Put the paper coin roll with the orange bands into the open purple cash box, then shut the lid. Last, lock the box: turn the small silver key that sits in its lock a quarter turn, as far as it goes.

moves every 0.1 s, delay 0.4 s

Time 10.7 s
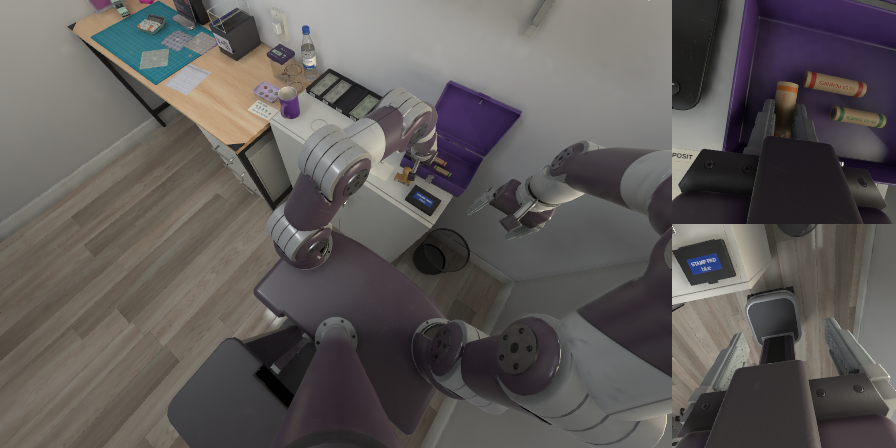C569 R595634301500600499579500439094e568534254 L579682388528587541583500444024e528581331

L499499499
hold
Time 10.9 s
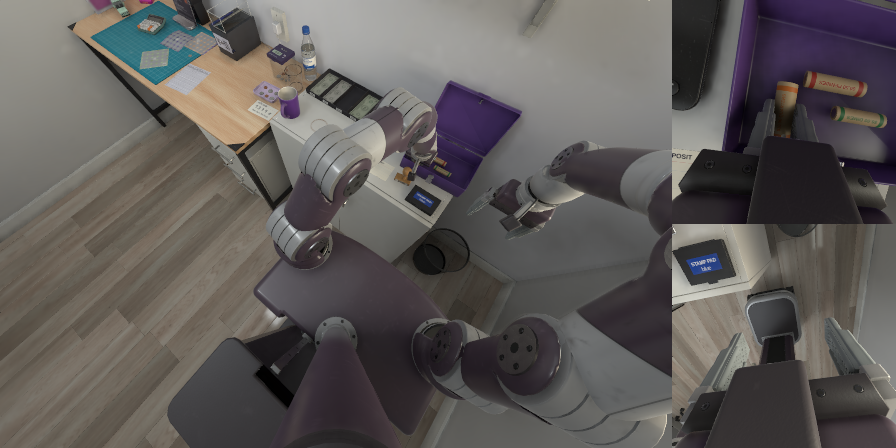C569 R595634301500600499579500439094e568534254 L579682388528587541583500444024e528581331

L499497499
L499484499
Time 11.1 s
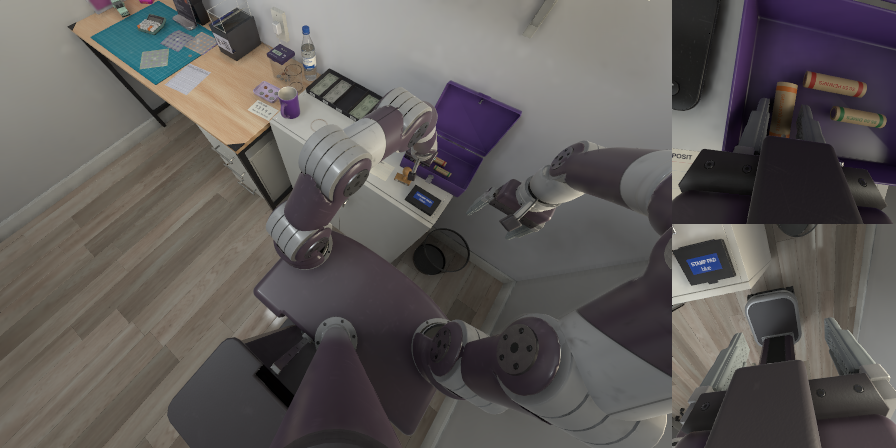C569 R595634301500600499579500439094e568534254 L579682388528587541583500444036e528581331

L499470499
L500461498502502501500
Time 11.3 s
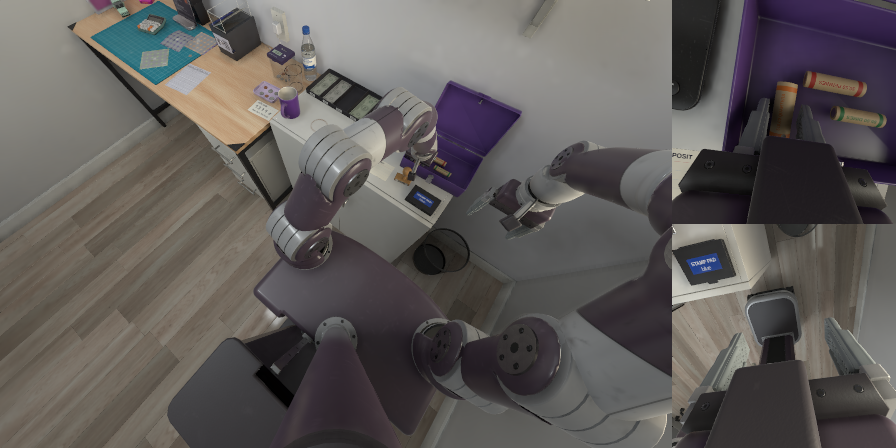C569 R595634301500600499579500439094e568534254 L579681388528587541583500444036e528581332

L502458499505506503500
L505460500509514508500
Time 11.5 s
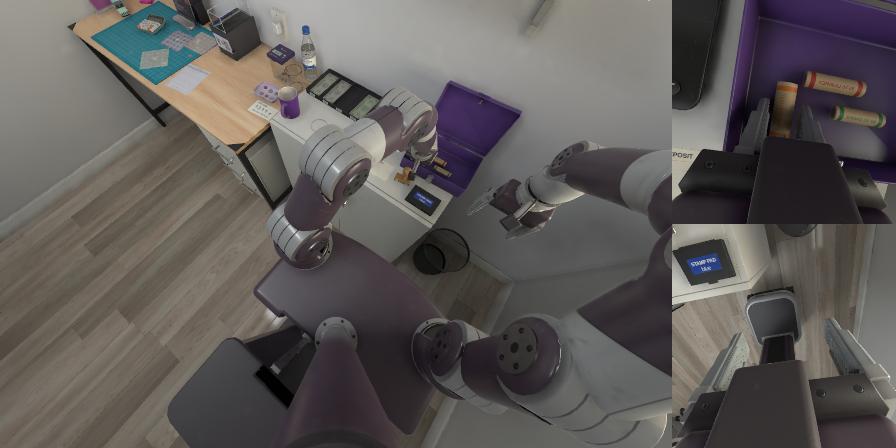C569 R595634301500600499579500439094e568534254 L579680387528587541583500444036e528580331

L508463500513520512500
L511465501516523513500
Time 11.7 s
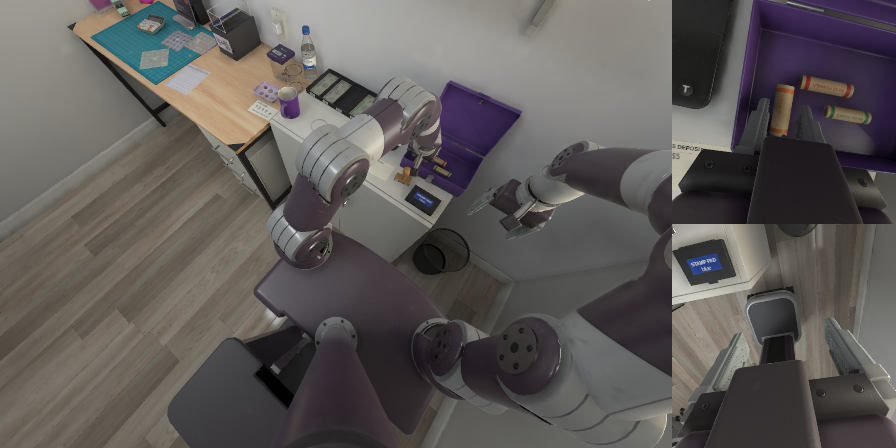C569 R595634301500600499579500439094e568534254 L579673387528586542582500443036e527575331

L513466503517524514500
L516468505516523514500
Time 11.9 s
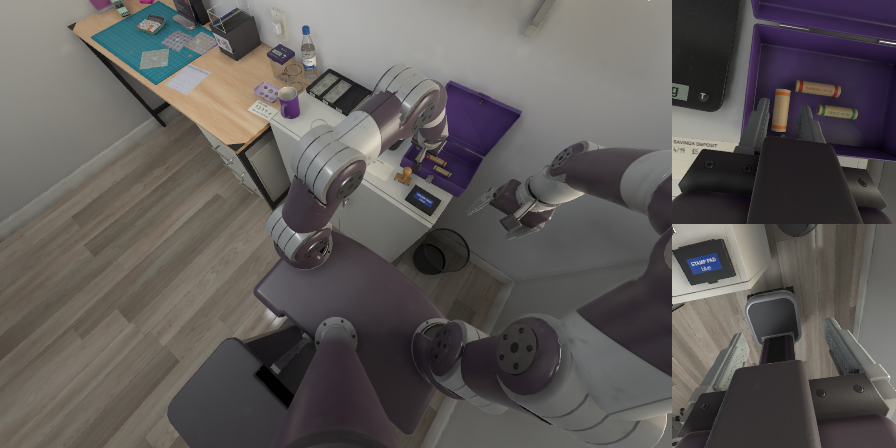C569 R595634301500600499579500439094e568534254 L580664388528585544578506438036e526569329

L521469507516523513500
L527472509516523512500
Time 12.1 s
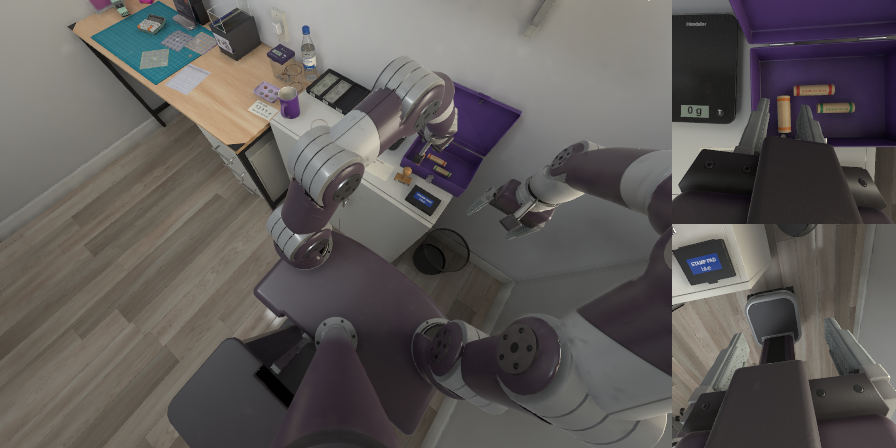C569 R595634301500600499579500439094e568534254 L583654388528582550561525425036e525563324

L532473511517523512497
L536474513517523513500
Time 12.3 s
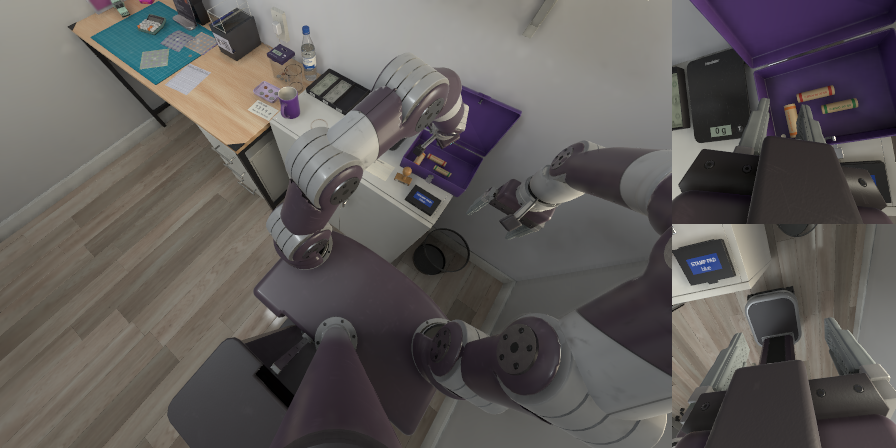C569 R595634302500600499579500439094e568534254 L585648389528579554548537421036e525562323

L538474515517523513496
L539476515516523512500
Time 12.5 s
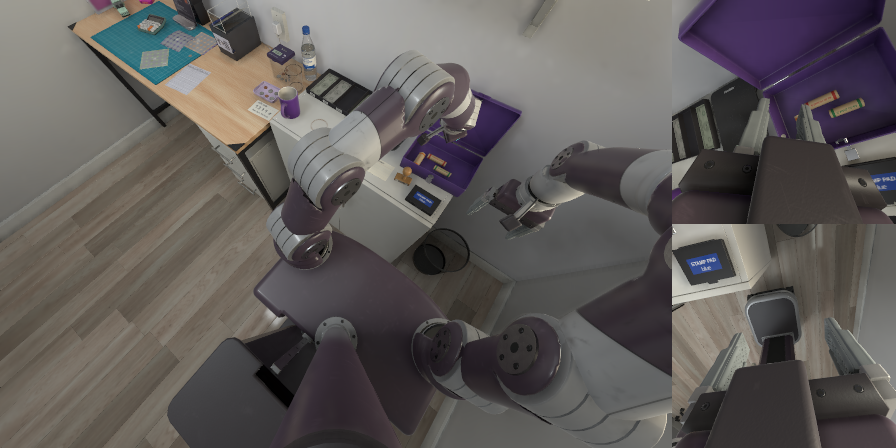C569 R595634302500600499579500439094e568534254 L590642391530575558529551419036e526560322

L538477514515522511500
L529481511512517509500
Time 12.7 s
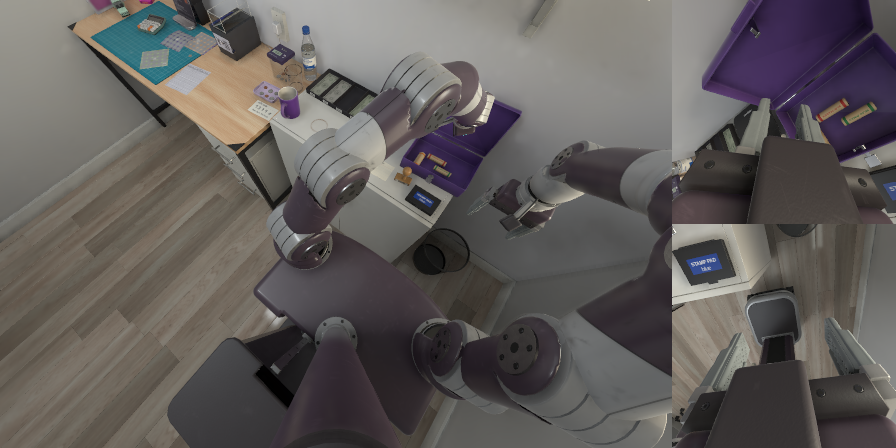C569 R595634302500600499579500439094e568534254 L598636393534571562509563423033e528561322

L519487507508511506500
L509493503505506502500
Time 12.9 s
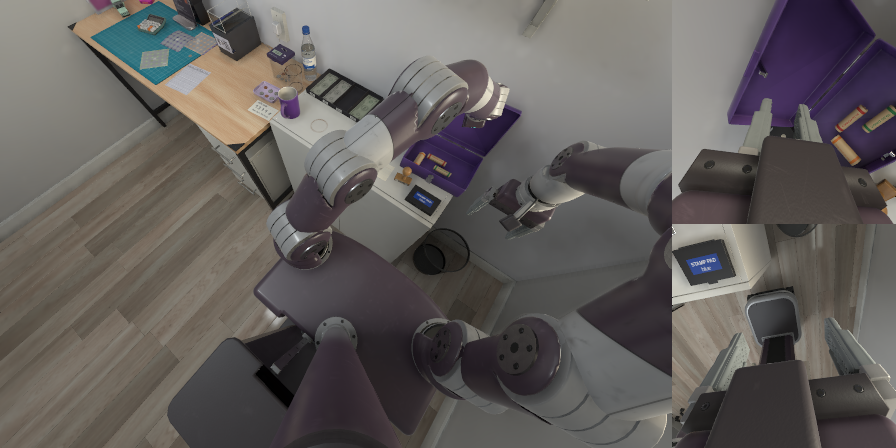C569 R595634301500600499579500439094e568534254 L606631397537567564489572431030e532563323

hold
hold
